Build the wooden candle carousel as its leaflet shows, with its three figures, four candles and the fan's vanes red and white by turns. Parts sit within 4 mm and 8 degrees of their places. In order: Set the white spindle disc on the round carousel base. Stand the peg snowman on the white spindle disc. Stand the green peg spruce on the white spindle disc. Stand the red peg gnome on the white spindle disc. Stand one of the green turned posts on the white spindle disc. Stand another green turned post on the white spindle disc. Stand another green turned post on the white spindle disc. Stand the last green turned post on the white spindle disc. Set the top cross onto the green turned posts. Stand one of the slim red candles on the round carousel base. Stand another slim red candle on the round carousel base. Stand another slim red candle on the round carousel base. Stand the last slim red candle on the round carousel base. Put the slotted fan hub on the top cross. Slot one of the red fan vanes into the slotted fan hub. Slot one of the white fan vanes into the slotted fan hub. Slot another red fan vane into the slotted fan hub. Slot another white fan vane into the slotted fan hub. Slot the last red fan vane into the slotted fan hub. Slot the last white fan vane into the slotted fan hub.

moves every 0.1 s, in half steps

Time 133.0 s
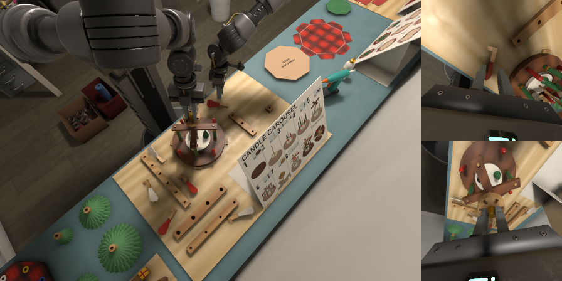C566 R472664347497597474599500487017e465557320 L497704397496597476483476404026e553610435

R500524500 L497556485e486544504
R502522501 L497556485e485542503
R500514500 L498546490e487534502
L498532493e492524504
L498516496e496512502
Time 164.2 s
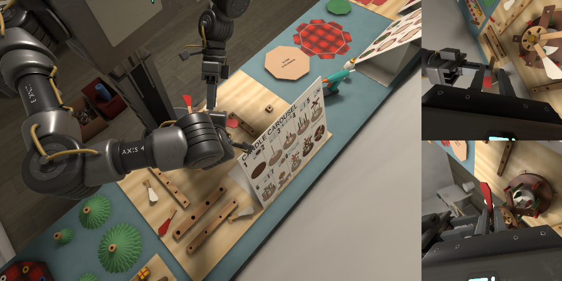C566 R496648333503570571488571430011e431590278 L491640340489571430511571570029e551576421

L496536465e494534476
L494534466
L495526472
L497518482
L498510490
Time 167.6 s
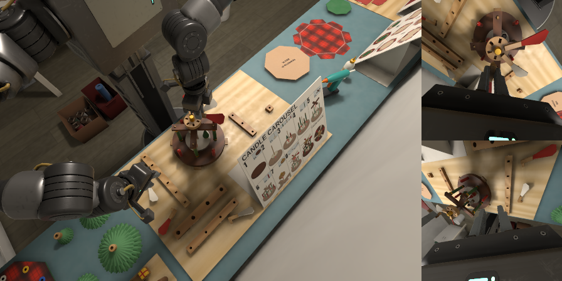C566 R445660291516591539441540430026e376582265 L480658345499600497527504596011e523566388

R421584494485528506500 L495530509
R429590503485528506500 L499522502
R437596509486528504500 L502514501
R442598513486528501500
R440598515486526501500
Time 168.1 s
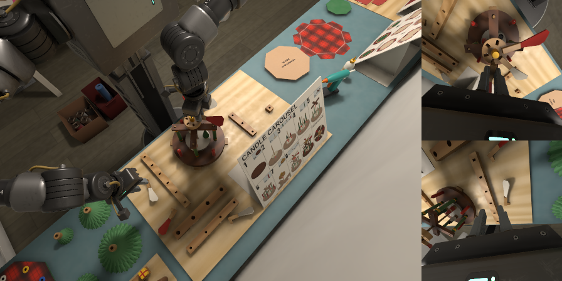C566 R428684293520595523424530443026e359592268 L480662345500600500527500596011e520569385

R444594513486526501500
R456586512487522502500
R473568511492514501500
R491546508497506500500
R502528504
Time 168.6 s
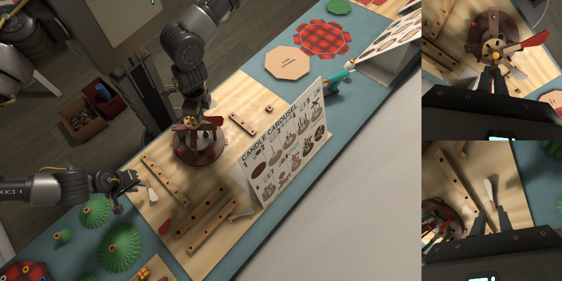C566 R420702295521597513416525451026e355601271 L480662345500600500527500596011e520569385

R503514503
R502506501
hold
hold
hold
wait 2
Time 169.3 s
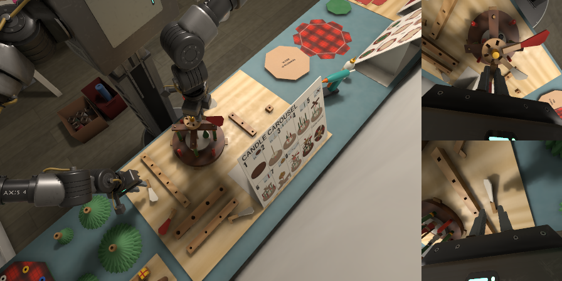C566 R420703295521597513416525451026e356602271 L480662345500600500527500596011e520569385

R503520503 L500508500
R509542505 L500518500
R512558508 L500520500
R513558506e533528499 L500516500
R510546506 L502512501
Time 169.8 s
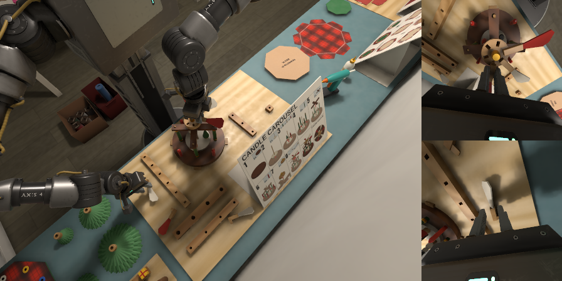C566 R422712296521597513416525451026e361608271 L480665345500600500527500596011e520571384

R506530505498500499474 L502510501
R502514504 L499512502
L499512502
L500514500
R500500500 L501512498
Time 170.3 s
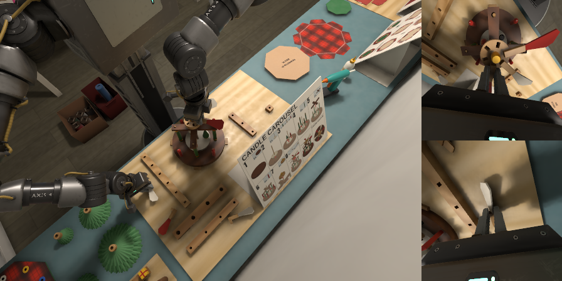C566 R423717297522597513417525451011e363610271 L480668345500600500527500596011e520573384

L500508500
hold
hold
hold
L500502500500500500510
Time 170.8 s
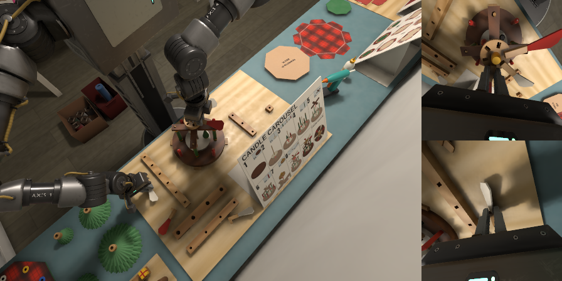C566 R423717297522597513416525451011e363610271 L480669345500600500527500596011e520574384

L500502500500500500506
hold
hold
R504482501500498500500 L502482501
R509450502500496500500 L502450501497498500500
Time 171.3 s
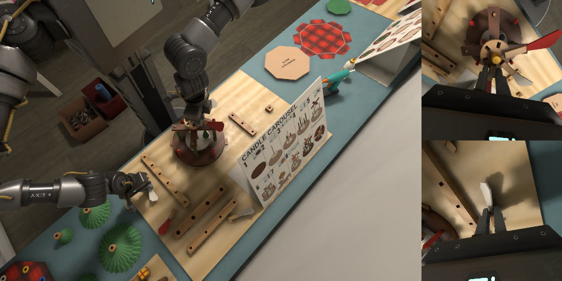C566 R423715297522597513417525450011e363609271 L480667345500600500527500596017e520574384

R527428512506488500500 L504432498489494501500
R555426525511476496500 L507438498477488502500
R575432535517468496500 L513452498469486503504
R584434534517464496500 L515460494465484504500
R585434533517464496500e575474485 L515462494463484503507
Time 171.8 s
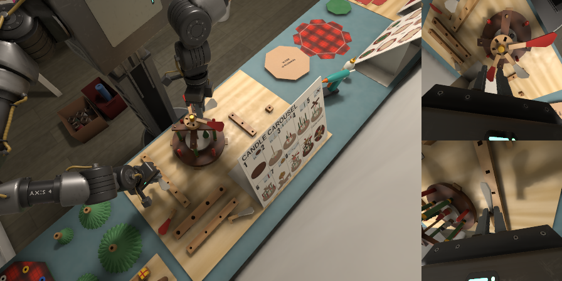C566 R439697304520594528432534436011e371603268 L483653344499597476516523596024e528565392

R582434533518464494500 L512464495465484502500
R581432534518464494500 L511462496466484503500
R580432536518464494500 L512460495465484504500
R581432534516464493500 L514460496463484503504
R581434534515464494500 L515462497465484502500
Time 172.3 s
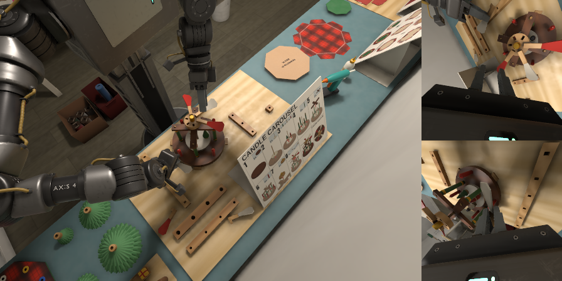C566 R459680312513587547456548424011e392597266 L486644343502585448503552585028e536563401

R581432532517464496500 L514462496466484503500
R579432533518464494500e601462517 L515464492465484504500
R579432533518464494500 L513478488471488504500
R579432533516464493500 L509496484482492500500
R579432533516464493500 L506510484493496499503
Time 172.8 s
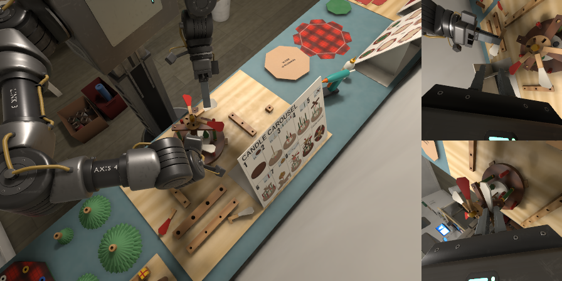C566 R480663320499578562484561423011e418588272 L489638340507571430493570571028e539564404

R579432530518464494500 L502510488
R575436532517466496500 L500506494
R568440537514468496500
R549454539510476495500
R523474535505486497500
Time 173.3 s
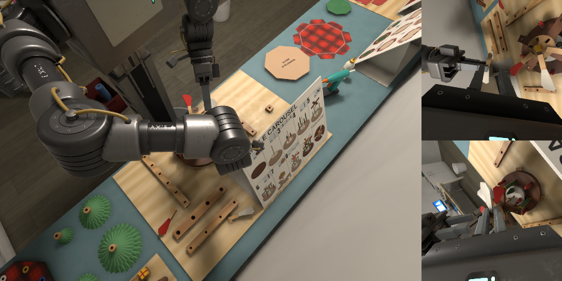C566 R496648329485571569507570429011e444577287 L489639339507571430493571570031e539566403

R501494524
R494500513
R496500505
hold
L502500501
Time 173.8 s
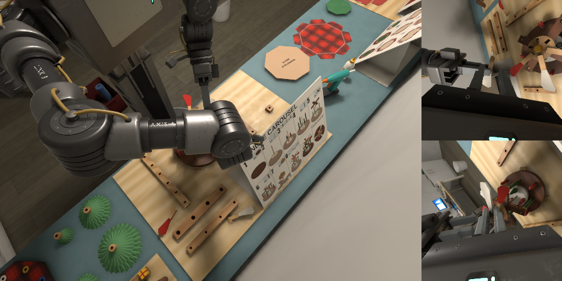C566 R496648332485570569507571430011e444578288 L489639339507571430493571571031e539566403

hold
hold
hold
hold
hold
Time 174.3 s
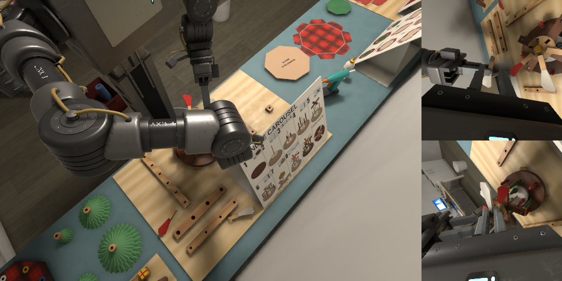C566 R496648332485570569507571430011e444578288 L489639339507571430493571570031e539566403

L503512487e501512498
L505526473
L504534467
L504534467
L502528473
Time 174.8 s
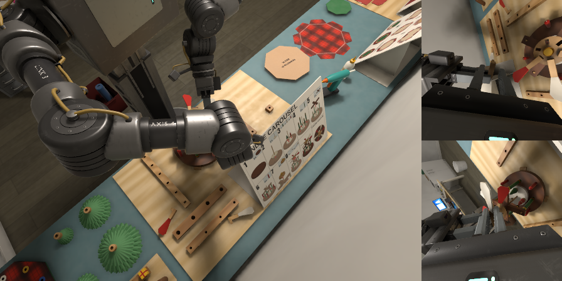C566 R496648332485570569507571430011e444578288 L490646332508571430493570571031e539573402

L501518483
L501510493
R499500502 L500504497
hold
L500498500499498502469
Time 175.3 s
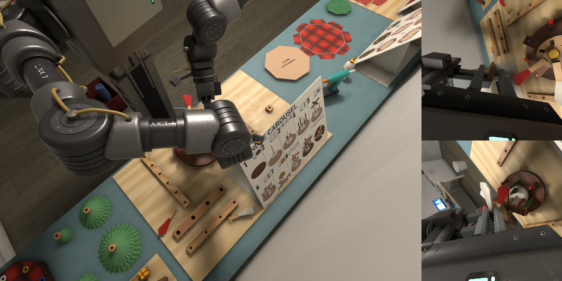C566 R496648332484570569507571430011e444578288 L490648330507571430493571570031e539577402

hold
L500500500500500500500
hold
hold
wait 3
R500500503500500500515
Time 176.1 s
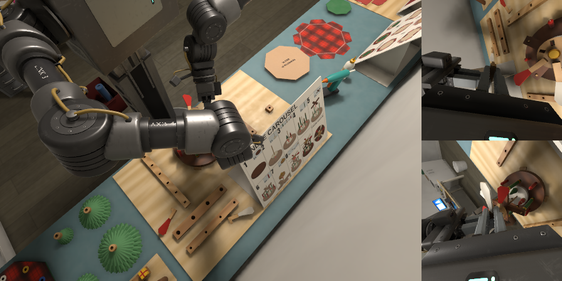C566 R496648332485570569507571430011e444578288 L490648330508571430492571570011e540577402

hold
hold
R500500500
hold
hold
R502486488
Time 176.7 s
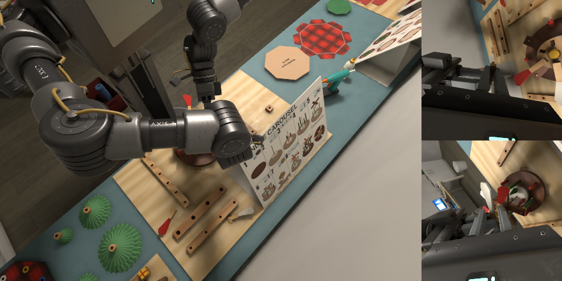C566 R496648332485570569507571430026e444578288 L490648330508571430492571570011e540577402

R507466467
R506460440497498495500 L497498503502494504500
R499472418490492487500 L494498508502482513500
R486488405484486481500 L489500509506472518500
R478500400481484476500 L488504508508468522500
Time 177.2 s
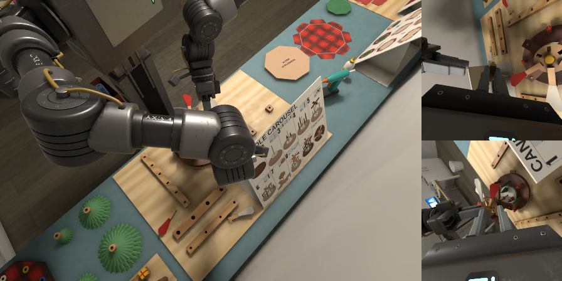C566 R496642316487575565516566427026e444568289 L489648331509573432480568570011e537575399

R469510400479482475500e455466472 L489504507508466522500
R460518408477480475500e445472466 L488504508508466522500
R450524413475480476500e436478461 L488504511508468522500
R442532420477480478500e426484458 L488504511508468522500
R436538427477480478500e421492457 L487504510508468522500e475474484
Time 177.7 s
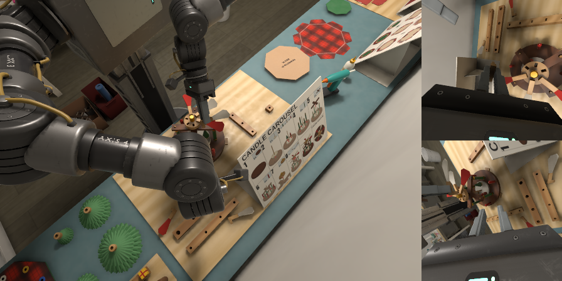C566 R486646295494587549539547421026e430562280 L486649333512579439450558565011e531572393

R432540432476480479500e416506457 L487504510508468522500e473462482
R429544435476478479500e413516458 L487504510508466522500e478470486
R430548441474478481500e415520462 L487504510508466522500e485488490
R433556449476478482500e416532466 L489504509506466521500e489496491
R438562458475478484500e422536471 L489504509506468521500e488492492
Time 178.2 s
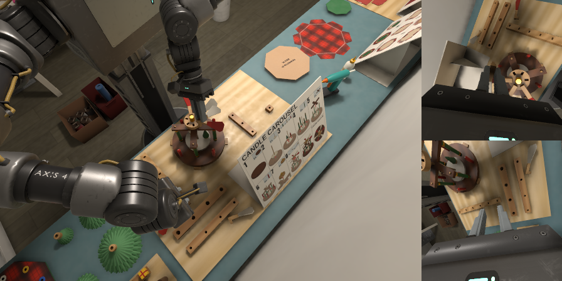C566 R468659277505596528562519424026e408566270 L483650336513585449421540547011e526566390

R441572468473478485500e430540477 L488504511506468521500e481476492
R444578479472478487500e435550481 L487504510506466521500e481474492
R445584485472478487500e439556485 L487504510507466519500
R447588489473476488500e438560487 L487504510506466518500
R448588490473476488500e440564491 L488504511506464518500
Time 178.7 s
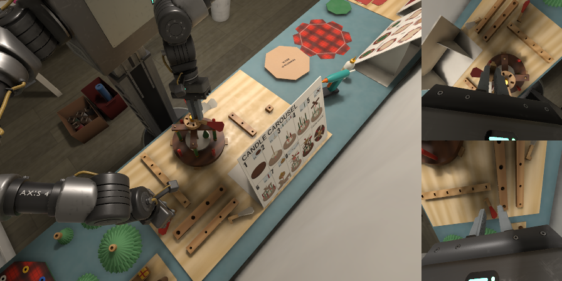C566 R454677271512599508576496435026e391579266 L480651338512589457406524525011e522563388

R451588493473478488500 L488504511507464516500
R454584492473480488500 L488504511507464516500
R461576493477482491500 L487504510506464515500
R477560493484488494500e473546504 L487504510506464515500e482484493
R493544496e489540504 L488504511507464514500e478476492
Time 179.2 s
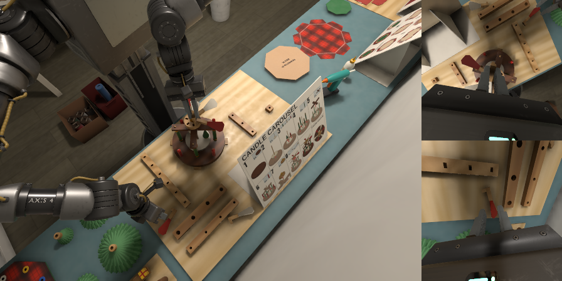C566 R443699269521597490585476454026e381593265 L476653341511593466401508491011e519563386

R503528497e497528503 L490502512507464514500e482484493
R504514498e502514501 L488502511508464512500
R504506501e500506500 L488504511508462512500
L488504511508462512500
L487502510507462511500
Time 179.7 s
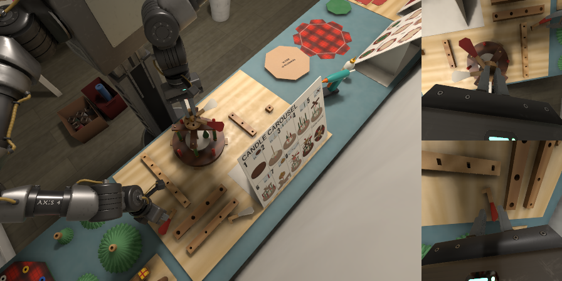C566 R443703269522597489585476454026e381597266 L473653343510596476409499460011e516562384

L487504510508464509500e479490490
L487504510508462509500e478480492
L488502511509462508500
L487502512508462509500
L488504511508462509500
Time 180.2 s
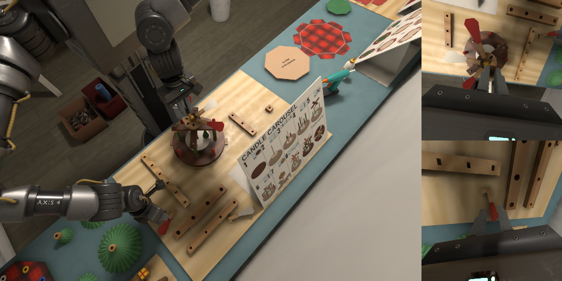C566 R443703269522597489585476454026e381597266 L470654346509599485427496432011e512560382

L488504511508462509500
L487504510509462508500
L485506511509462508500e491500495
L485508511508462509500e491490498
L487512510508464509500e494498498
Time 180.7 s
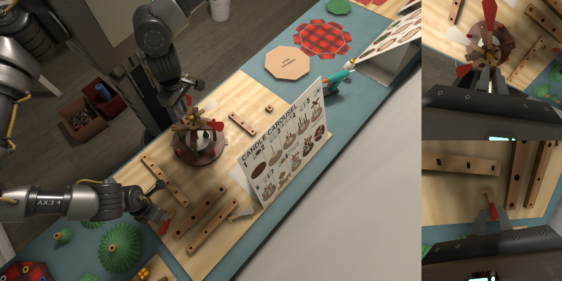C566 R443703269522597489585476454026e381597266 L467656348504600495454497411011e511561381

L487518510508464509500
R500500500 L491524508508472506500
L496524505
L499520502
L500512500
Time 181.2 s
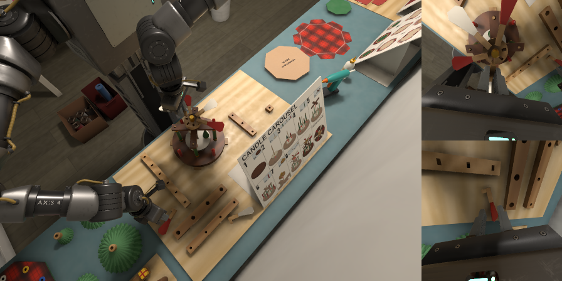C566 R443703269522597489585476454026e381597266 L465661350500600500472500404011e511566380

L500506500
hold
hold
hold
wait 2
R504522498 L500508500
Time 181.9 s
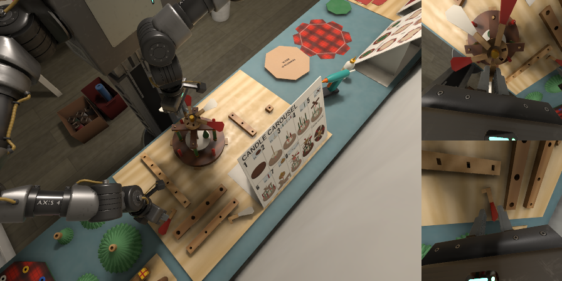C566 R443703269522597489585476454026e381597266 L465662350500600500472500404011e511567379

R508544494 L500516500
R512558492 L500518500
R512556492 L500514500
R510546495e525524505 L500512500
R507530498498500499474 L499512502
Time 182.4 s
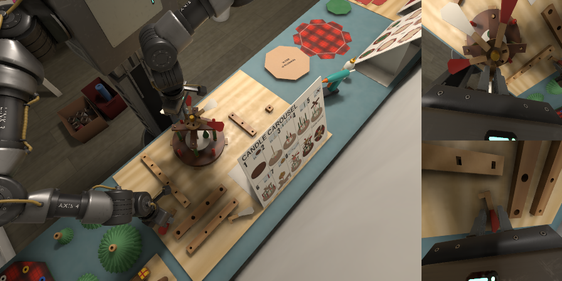C566 R446716267521597489585476454026e387604267 L465666349500600500472500404011e511569379

R504514498 L500512503
L502512501
L500514500
L500512500
L500508500
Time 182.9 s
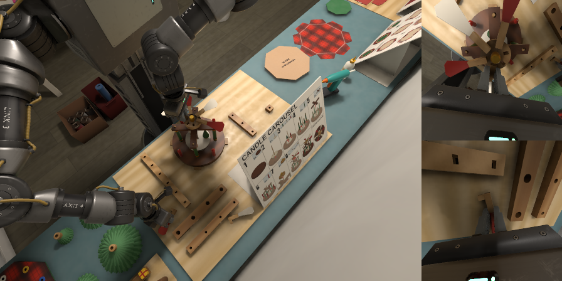C566 R446718267522597489585475454011e388605268 L465669350501600500472500404011e510572378

hold
hold
R502500501 L500502500499500502510
L500502500500500500506
hold
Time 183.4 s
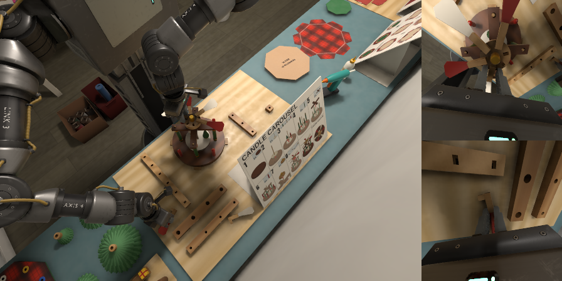C566 R446718267522597489585475454011e388605268 L465669350501600499472500404019e511572378

L499502502502500501500
R502482501 L500482500
R503454505501498498500 L503450500499502502500
R517430520500492494500 L516434500492508504500
R531428544501482490500 L533444499482516509500
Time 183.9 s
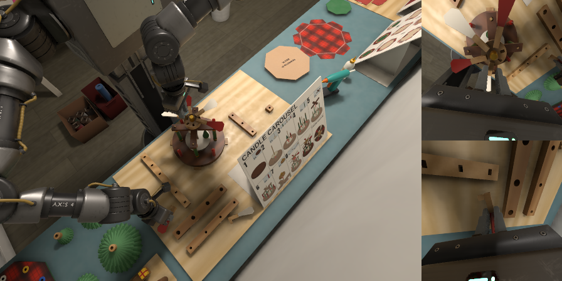C566 R448708269525596489586473457011e385601267 L466660349499600496468496405017e513567381

R548430564502474486500 L547462498477524512503
R556432571501472483500e498472496 L554470496476526513500
R558432570501472483500e504472495 L554472496476528513505
R556432571503472481500e510474498 L549472495476528513500
R554432572503472481500 L546472495474528515500
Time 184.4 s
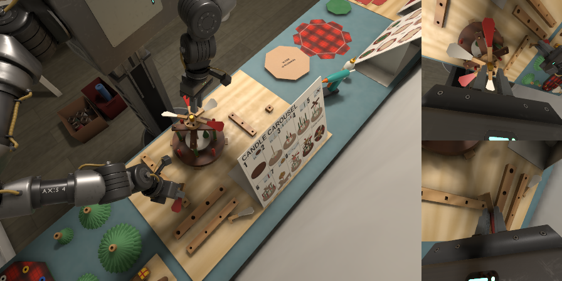C566 R462690287541591499589460478011e385594266 L479652348484596477449472419022e533564398

R553430574503472481500 L548472496474526515500
R554430572501472483500 L549472497477526515503
R554430572501472483500 L549472497477526515500e555516583
R554432572501472483500 L548470496476526513500e550516584
R554430572503472481500 L548470496474528515500e545524583
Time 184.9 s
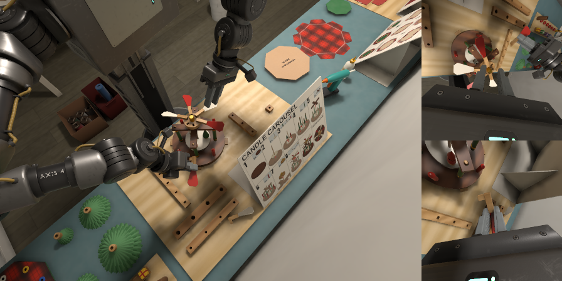C566 R476673305553584511585447500011e391589265 L491645347465586463437450441025e549568419

R553430574503472481500 L547470498474528515503e539524580
R551430572501472483500 L548470499474526515500
R551432572501472483500 L547472498476526513500
R553430574503470481500e542478506 L546472495476526513500
R551436570501472483500e545476509 L532482493478522510500
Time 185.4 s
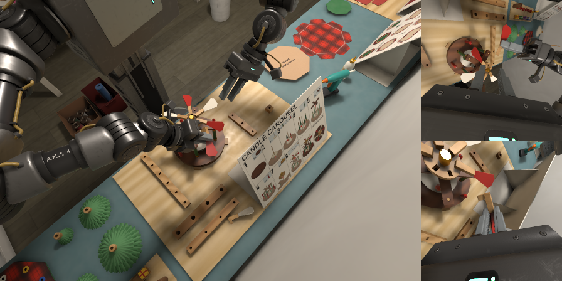C566 R489655324561575527573434519011e400584267 L503638346446572457434432469028e556574436

R548442561502476486500e546478510 L511500491486514507500
R542458549502484488500 L493512489495506503503
R534478531 L489510491
R523494517500498497500 L494506495
R515498507
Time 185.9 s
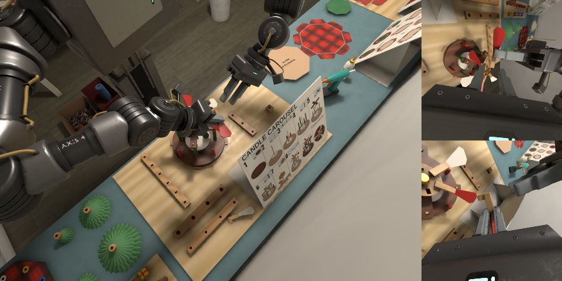C566 R498648333563571533566429525011e410581269 L503639344443569456434429475031e557577436

R507500504
L499500502
hold
hold
hold
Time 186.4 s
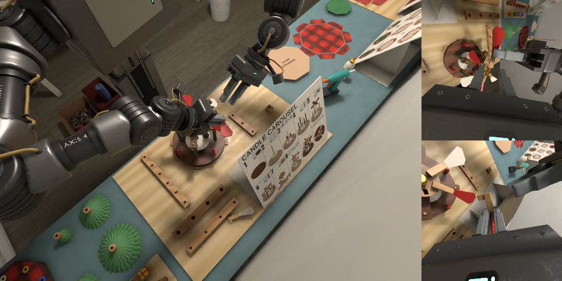C566 R499648333563571533566429525011e411581269 L503639344443569456434429475031e557577436

hold
hold
L489512491
L477526481
L471534475
L473532477
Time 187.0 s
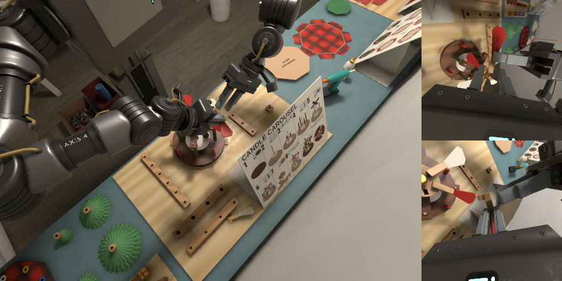C566 R499648333563571533566429525011e411581269 L499644341443569456434429475031e556580432

L477526483
L483518489
L493510496
hold
hold
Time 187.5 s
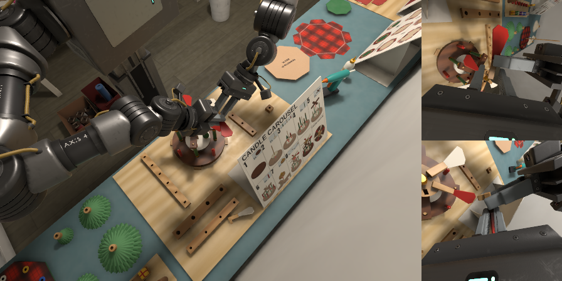C566 R499648333563571533566429525011e411581269 L496648339443569456434429475031e555584428

L500500500499500502469
hold
L500500500500500500500
hold
hold
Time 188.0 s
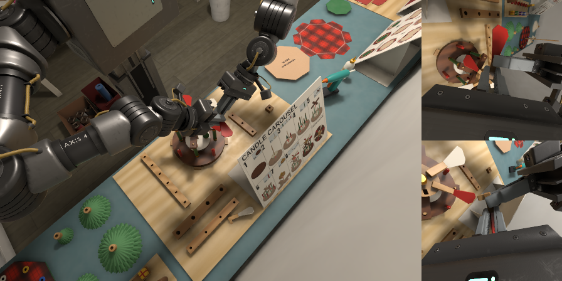C566 R499648333563571533566429525011e411581269 L496648339443569456434429475011e555584428

hold
hold
hold
R499500502500500500515
hold
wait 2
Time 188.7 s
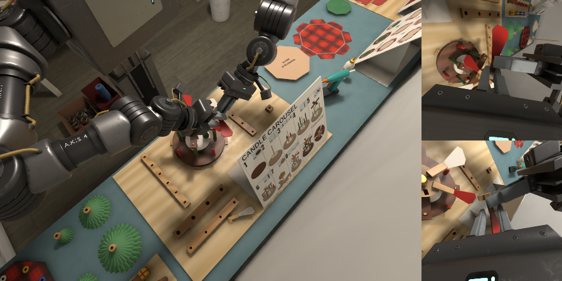C566 R499648334563571533566429525026e411581269 L496648339443569456434429475011e555584428

R490486494
R470464483
R469456463505506504500
R485470443509516511500 L497498500
R507490430514526517500
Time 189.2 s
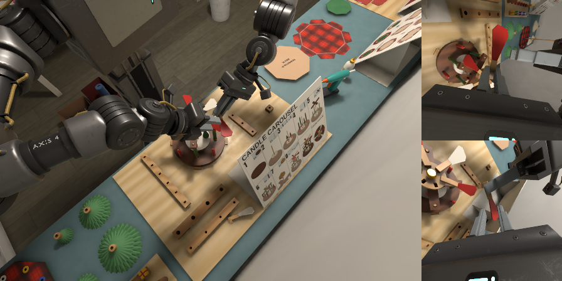C566 R494641327562571532569431520026e403576268 L496648339443569456434429475011e555584428

R520506427514530520500e499482502
R524514428513532519500
R523522430513532519500
R520528433514532517500 L492500504498506496500
R520530433514532517500 L478500505496518486500
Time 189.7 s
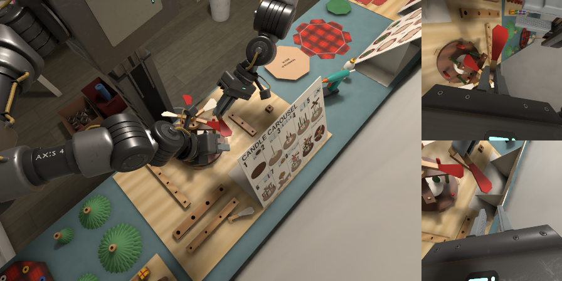C566 R500645309558578525581443491026e404575268 L495648339443569456433429476011e554583428

R518534432513532516497 L468502507495528478500
R520538433513532516500 L465504507497532476500
R519542437513534516500 L464506509495532478500
R518544442510534516500 L465506510495532478500
R517546443510534516500e532514509 L467506511494532476500
